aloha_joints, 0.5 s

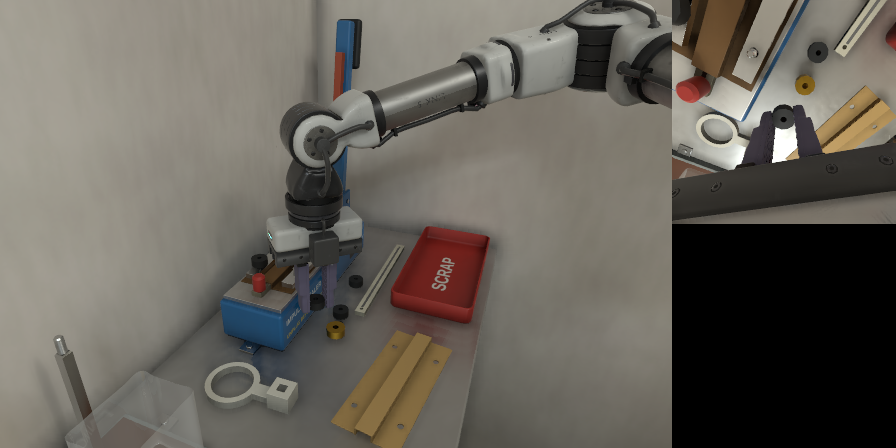R joints 44 101 -102 108 -83 75 86, 715 72 79, 0 0 -100, -41 -91 0, 22. Torso joints 687. Base. Camera 345 405 428, 64 -64 -43, -71 -71 0
[0.763, 1.771, -1.784, 1.885, -1.445, 1.307, 1.506, 0.20, 0.687, 0.000, 0.000, 0.000]

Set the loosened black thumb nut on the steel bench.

[0.727, 1.708, -1.894, 1.869, -1.533, 1.226, 2.288, 0.12, 0.688, 0.000, 0.000, 0.000]
